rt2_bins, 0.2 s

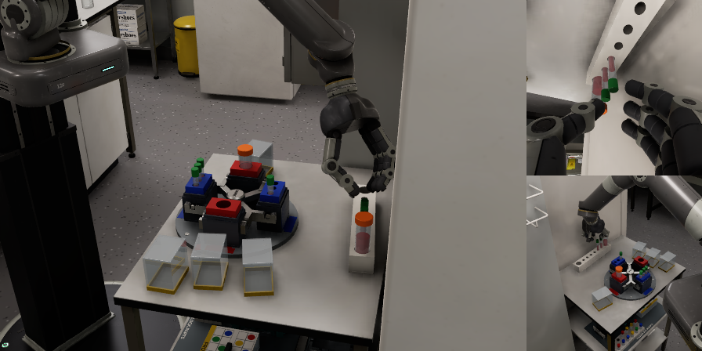R 774 217 990, 49 -25 -83, 58 81 9, 24, tips 0 -25 175, 30 22 178, 0 23 178, -30 22 178. Base. Camera 1343 -735 1637, -57 65 -50, 76 65 -2

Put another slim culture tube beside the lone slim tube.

0 128 128 115 128 128 128 214 128 128 128 128 128 128 128 128 128 128 128 128 128 128 128
